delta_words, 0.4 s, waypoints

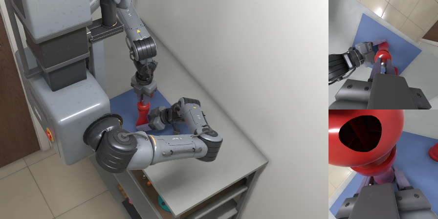R -6 1536 1149, -73 64 23, 29 0 96, 58. L -6 1383 1149, 0 100 0, -80 0 60, 17. Base. Camera 1566, 4 78 62, 100 -6 0

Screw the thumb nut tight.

R right 0 tipaway 0 close 16 L right 0 cw 55 close 8
